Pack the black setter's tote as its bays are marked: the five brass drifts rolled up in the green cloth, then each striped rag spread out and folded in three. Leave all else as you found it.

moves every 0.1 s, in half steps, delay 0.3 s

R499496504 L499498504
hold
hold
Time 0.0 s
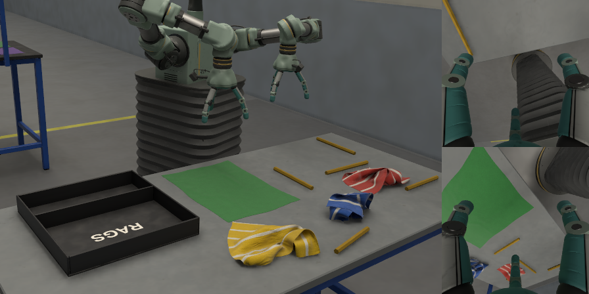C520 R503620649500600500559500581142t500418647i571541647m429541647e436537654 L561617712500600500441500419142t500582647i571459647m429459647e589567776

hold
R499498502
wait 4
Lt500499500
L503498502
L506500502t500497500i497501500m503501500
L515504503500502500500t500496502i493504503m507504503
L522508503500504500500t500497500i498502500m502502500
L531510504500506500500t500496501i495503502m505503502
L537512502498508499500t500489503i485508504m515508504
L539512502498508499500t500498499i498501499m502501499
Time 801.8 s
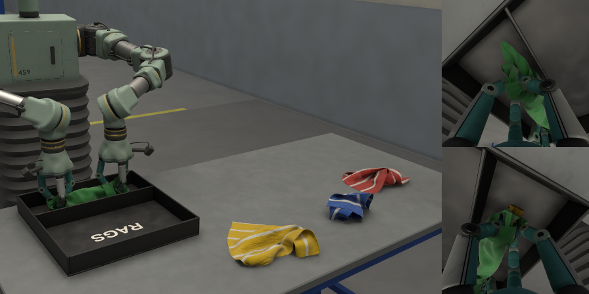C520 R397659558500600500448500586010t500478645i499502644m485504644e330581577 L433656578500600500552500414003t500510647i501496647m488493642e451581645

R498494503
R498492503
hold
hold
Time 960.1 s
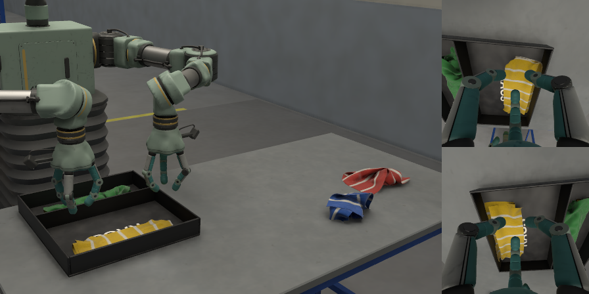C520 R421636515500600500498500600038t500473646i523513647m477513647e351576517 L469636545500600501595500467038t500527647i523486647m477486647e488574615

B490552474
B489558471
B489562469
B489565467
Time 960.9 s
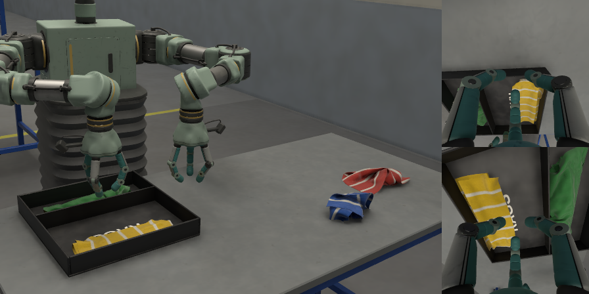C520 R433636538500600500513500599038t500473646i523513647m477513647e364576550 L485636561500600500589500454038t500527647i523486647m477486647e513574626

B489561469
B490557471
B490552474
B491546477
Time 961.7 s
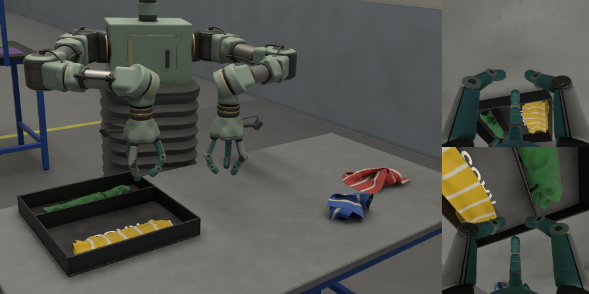C520 R453636563500600500531500595038t500473646i523513647m477513647e386576587 L508636576500600500579500439038t500527647i523486647m477486647e546574635

hold
hold
hold
hold
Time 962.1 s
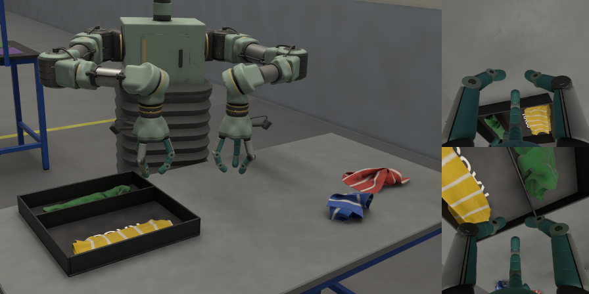C520 R458636567500600500534500594038t500473646i523513647m477513647e391576593 L513636578500600500577500436038t500527647i523486647m477486647e553574636

hold
hold
hold
hold
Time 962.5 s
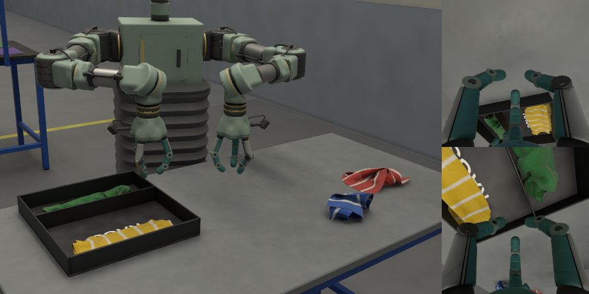C520 R456636567500600500534500594038t500473646i524513647m477513647e391576593 L512636578500600500577500436038t500527647i523486647m477486647e553574636

hold
L507498504500502500500
L520498506498506499500i499500500
L544498509498512499500
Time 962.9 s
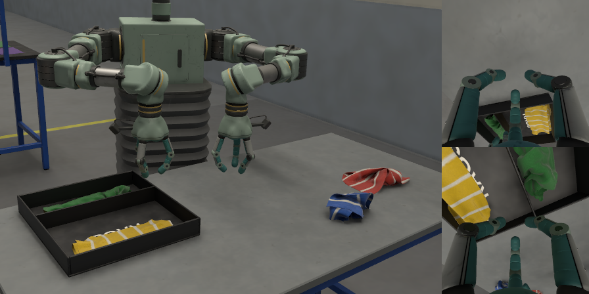C520 R457636567500600500534500594038t500473646i524513647m477513647e391576593 L512636578500600500577500436038t500527647i523486647m477486647e553574636

L565496514498518496500
L586496518498526496500
L601496520496530495500
L610496521496532495500
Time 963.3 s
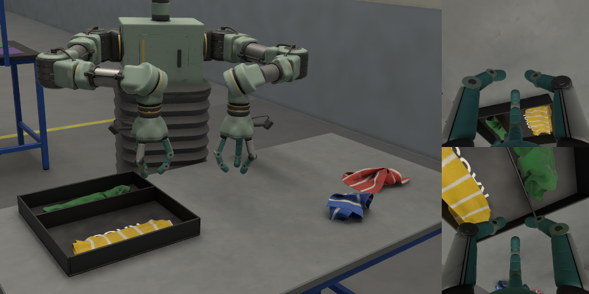C520 R457636567500600500534500594038t500473646i523513647m477513647e391576593 L515636579500600500575500434038t500527647i523486647m477486647e555574637

L615496522496534495500
L615496522497534493500
L616498523497534493500t500499500i500501500m501501500
L615496522497534493500
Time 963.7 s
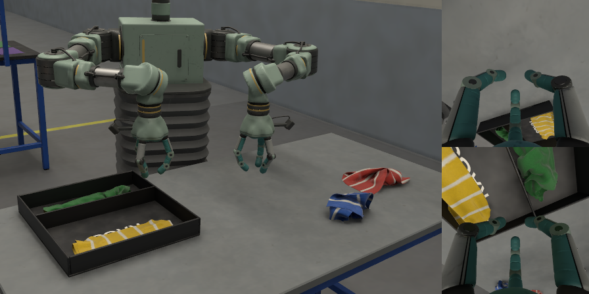C520 R457636567500600500534500594038t500473646i524513647m477513647e391576593 L530636581503600498564497423037t500527647i523486647m477486647e564572644

L615496522496534495500
L615496522496534495500
L616496523496534495500
L615496522497534493500
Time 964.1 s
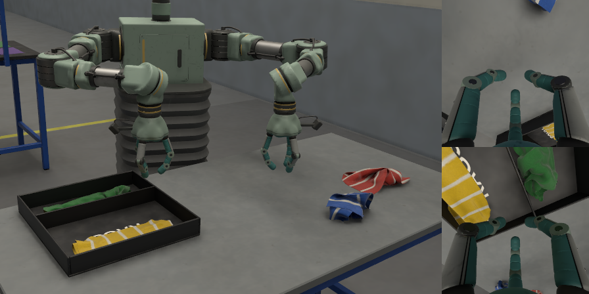C520 R457636567500600500534500594038t500473646i524513647m477513647e391576593 L549636584505600495548494412036t500526647i523487647m477487647e572570653

L613496521497534493500i499500500
L604496520497532493500
L592496517496528495500
L570496514496520495500
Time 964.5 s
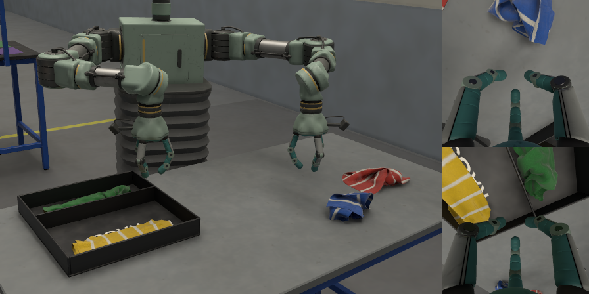C520 R457636567500600500534500594038t500473646i524513647m477513647e391576593 L571636588507599492528491404036t500526647i523487647m478487647e579570663

L546496511498514496500
L524496506
L509496504
hold
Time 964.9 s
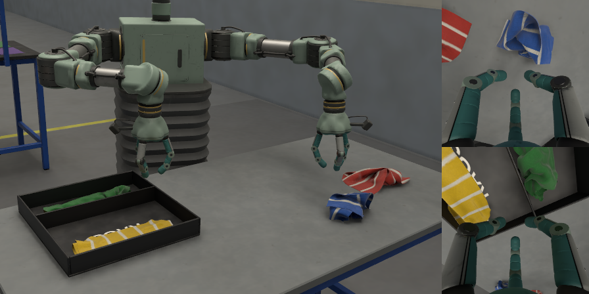C520 R457636567500600500534500594038t500473646i523513647m477513647e391576593 L585636590508599490514489402035t500526647i522487647m478487647e582570667

hold
hold
hold
hold
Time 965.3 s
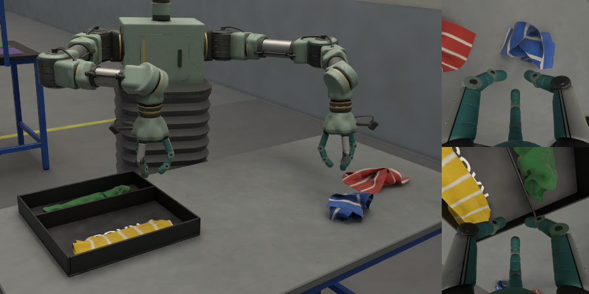C520 R457636567500600500534500594038t500473646i524513647m477513647e391576593 L588636590509599489511488401035t500526647i522487647m478487647e582570668

L493496503
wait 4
B500501504
B499504514
B498508528
B497512543
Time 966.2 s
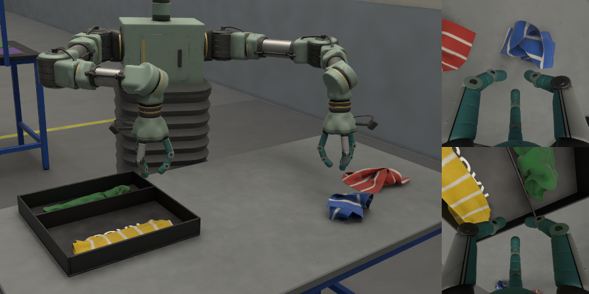C520 R457636567500600500534500594038t500473646i524513647m477513647e392576593 L588636591509599489511488401035t500526647i522487647m478487647e583570669

B496516555
B496519564
B495521570
B495521573
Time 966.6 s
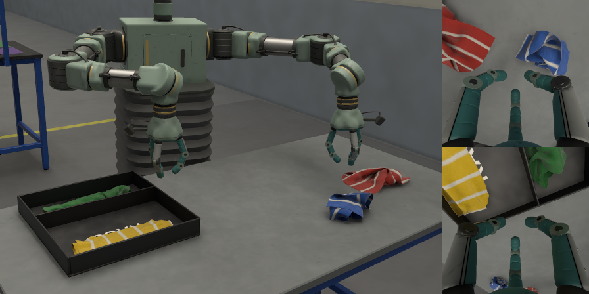C520 R470636569501600500527500596038t500473646i524513647m477513647e403576591 L598635603510599490518488402035t500526647i522487647m478487647e588570680

B495521572
B495519568
B495517560
B496514550
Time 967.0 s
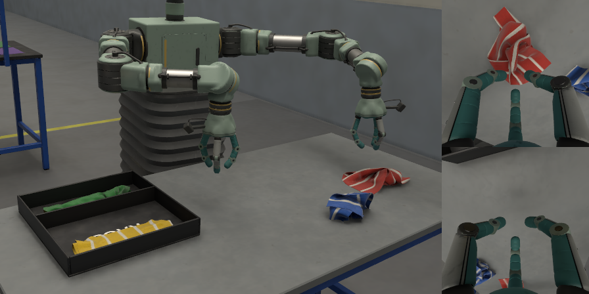C520 R511636584500600500504500600038t500473646i524513647m477513647e444576589 L628636646511599492540488409035t500526647i522487647m478487647e600570723

B498511537
B499506522
B500503510
B501502511
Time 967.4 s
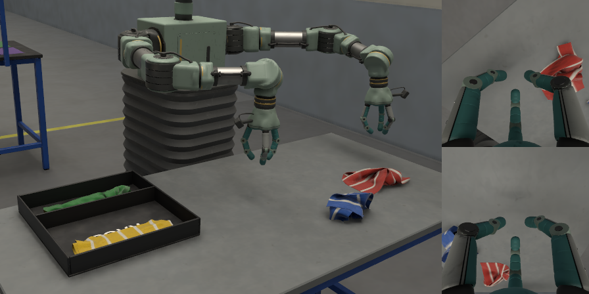C520 R535636599500600500488500599038t500473646i524513647m477513647e464576592 L641636679512599494554488417035t500526647i522487647m478487647e601570745

B503505522
B504509538
B506513551
B507516561
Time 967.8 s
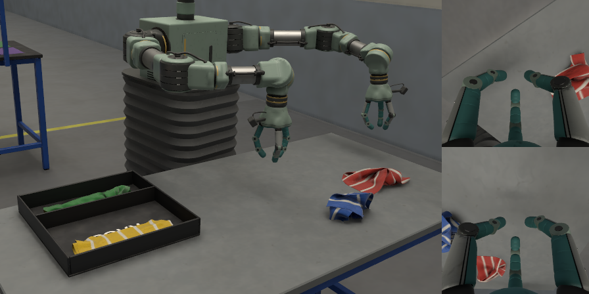C520 R542636603500600500483500599038t500473646i524513647m477513647e472576594 L644635688513599495558488419035t500526647i522487647m478487647e601570753

B508517568
B508518572
B508518573
B508517570
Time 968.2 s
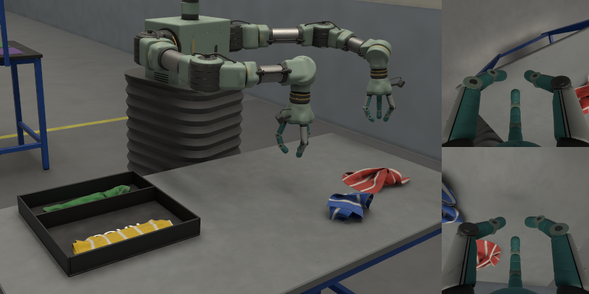C520 R563636618500600500469500595038t500473646i524513647m477513647e495576599 L652636717514599497569488429035t500526647i522487647m478487647e601570775

B507516564
B506514555
B505511545
B504507531
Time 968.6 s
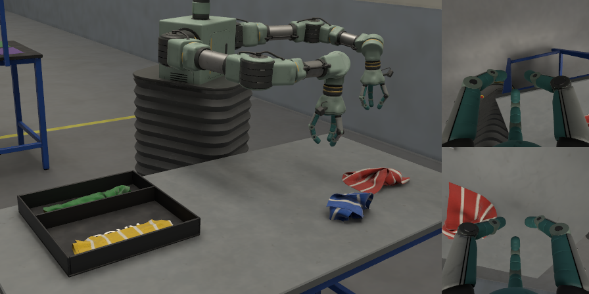C520 R591636645500600500450500586038t500473646i524513647m477513647e529576611 L657636761514599499583488445035t500526647i522487647m478487647e594570806

B502504516
B500500501
hold
R502500501 B500500503
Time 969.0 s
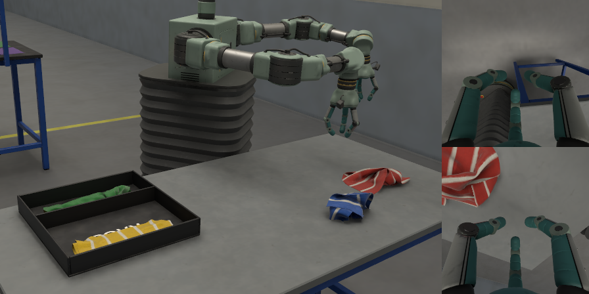C520 R604636664500600499439500580038t500473646i524513647m477513647e546576621 L656636787514599500589488456035t500526647i522487647m478487647e587570823

L505504503
L505504503
hold
R498498499
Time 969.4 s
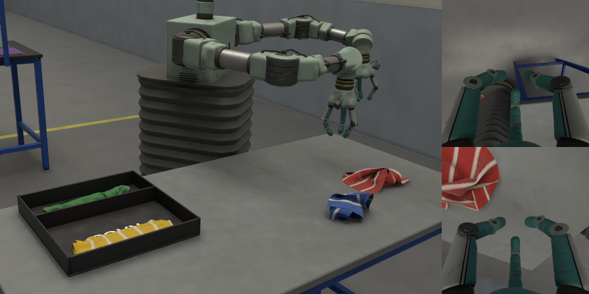C520 R603636662500600500440500580038t500473646i524513647m477513647e545576621 L654635784514599501589488455035t500526647i522487647m478487647e587570823

hold
hold
hold
hold
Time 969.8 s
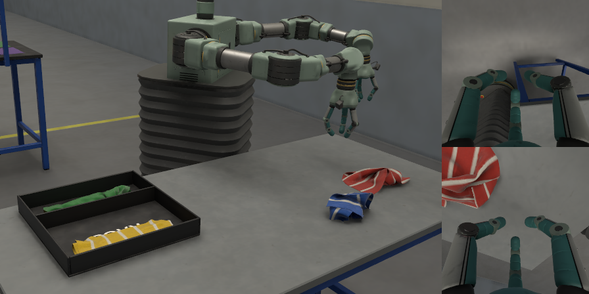C520 R604636663500600500439500580038t500473646i524513647m477513647e546576622 L655636786514599501589488456035t500526647i522487647m478487647e587570823

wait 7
B499498493
B498496484
L495494497 B500501503
hold
B501503513
B500500499
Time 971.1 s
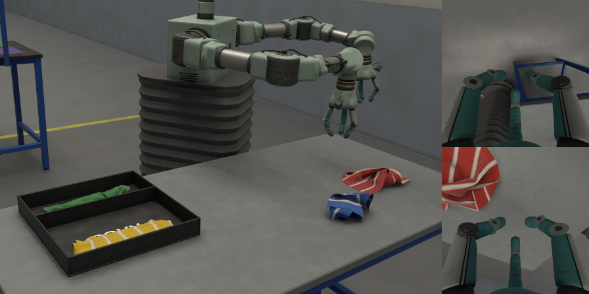C520 R602636659500600500442500581038t500473646i524513647m477513647e543576619 L656636780514599501588488453035t500526647i522487647m478487647e589570819

L503502502 B500499494
R501500498
R497498491 L494496494
R492498483 L489494491
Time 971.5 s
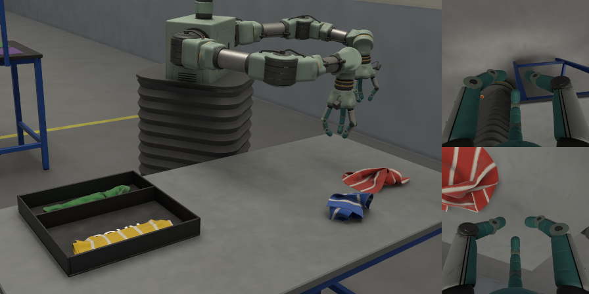C520 R602636661500600500441500581038t500473646i524513647m477513647e544576620 L655635782514599501588488454035t500526647i522487647m478487647e588570821

R488500464500498500500 L488496482501502503500
R485500442500496500500 L484496470501504503500
R481502416500492500500 L478496457499508504500
R475502395500490500500 L470496447501510506500
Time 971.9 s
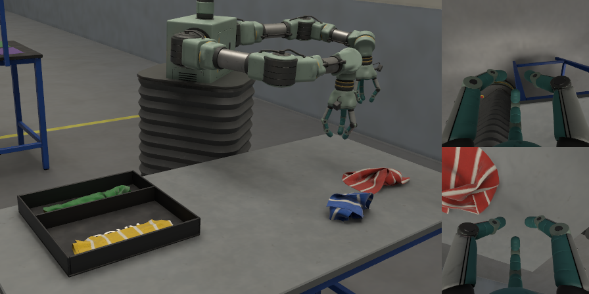C520 R601636658500600500441500581038t500473646i524513647m477513647e542576618 L655636780514599501588488453035t500526647i522487647m478487647e589570819

R472502382500490500500 L467496440500510507500
R470502373500490500500 L465496437500510507500
R471502369500490500500 L464498434500510507500
R471502369500490500500 L464498434500510507500
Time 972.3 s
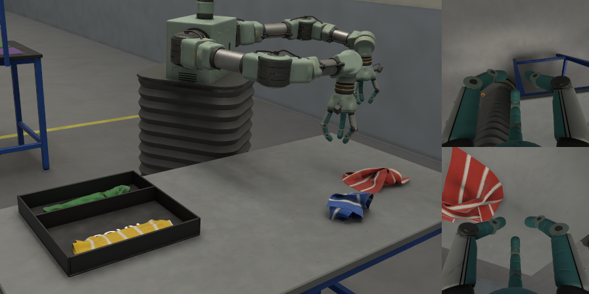C520 R599636648500600500439500579038t500473646i524513647m477513647e537576613 L653636775512599500586490450035t500526647i522487647m478487647e590569818

R471502369501488498500 L464498434500510507500
R471502369500488500500 L464498434500510507500
R469504368500488500500 L463498433502510508500
R468504369500490500500 L463496433502510508500
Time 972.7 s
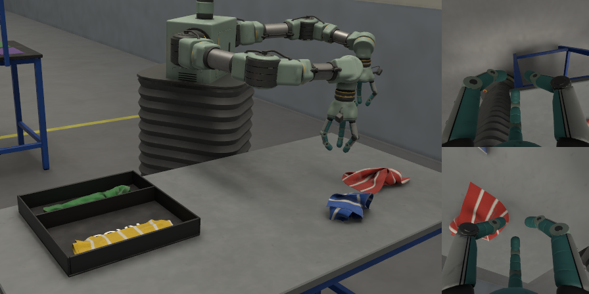C520 R595637628500600500434500575038t500473646i524513647m477513647e528575605 L648636765508600500584494446035t500526647i522487647m478487647e592569813

R468504369500490500500 L463496433500512507500
R466506373498488499500 L461496432500512507500
R467508386498488499500t500501500i499500500 L455498423501512506500
R468508403500488500500 L445498409501512503500
